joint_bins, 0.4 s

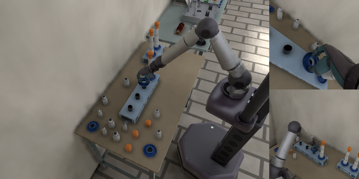R joints -17 41 -1 101 -14 1 15, 594 173 881, 0 0 -100, 96 27 0, 35, tips 15 21 124, 24 70 125, 6 71 125, -10 42 56, -22 42 51. Torso joints 687. Base. Camera 15 886 1884, 44 -47 -77, -77 -64 -6

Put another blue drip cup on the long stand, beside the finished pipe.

131 129 131 128 128 126 128 53 128 128 128 128 128 128 128 128 128 128 128 128 128 128 128 128 128 128 128
